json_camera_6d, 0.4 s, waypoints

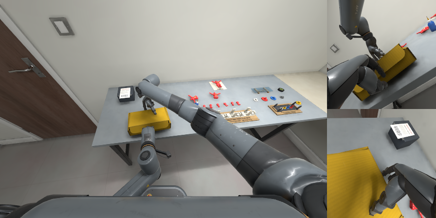R -86 13 739, 26 88 39, -58 -18 79, 61, tips 16 -6 124, 28 99 125, 6 44 75, -13 40 67. L -73 146 646, -7 22 97, 14 97 -20, 3, tips 17 -32 124, 25 -60 124, 6 -44 75, -13 -40 66. Base. Head 0 50. Camera 645, 0 -64 -77
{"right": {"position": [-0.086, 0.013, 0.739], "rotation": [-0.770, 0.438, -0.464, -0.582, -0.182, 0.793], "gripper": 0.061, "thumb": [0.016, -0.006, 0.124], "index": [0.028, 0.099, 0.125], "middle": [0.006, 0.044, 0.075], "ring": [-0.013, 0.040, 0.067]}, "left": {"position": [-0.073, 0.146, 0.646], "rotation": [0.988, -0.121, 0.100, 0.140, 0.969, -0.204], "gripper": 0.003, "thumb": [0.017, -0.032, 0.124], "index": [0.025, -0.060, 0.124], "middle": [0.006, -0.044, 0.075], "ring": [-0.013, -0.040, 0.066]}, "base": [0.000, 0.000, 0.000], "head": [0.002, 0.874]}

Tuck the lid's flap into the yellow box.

{"right": {"position": [-0.085, 0.016, 0.737], "rotation": [-0.762, 0.442, -0.473, -0.589, -0.168, 0.791], "gripper": 0.043, "thumb": [0.017, -0.006, 0.124], "index": [0.027, 0.084, 0.127], "middle": [0.006, 0.044, 0.075], "ring": [-0.013, 0.040, 0.067]}, "left": {"position": [-0.073, 0.143, 0.647], "rotation": [0.987, -0.124, 0.104, 0.143, 0.969, -0.200], "gripper": 0.011, "thumb": [0.016, -0.032, 0.123], "index": [0.026, -0.075, 0.127], "middle": [0.006, -0.044, 0.075], "ring": [-0.013, -0.040, 0.067]}, "base": [0.000, 0.000, 0.000], "head": [0.002, 0.874]}
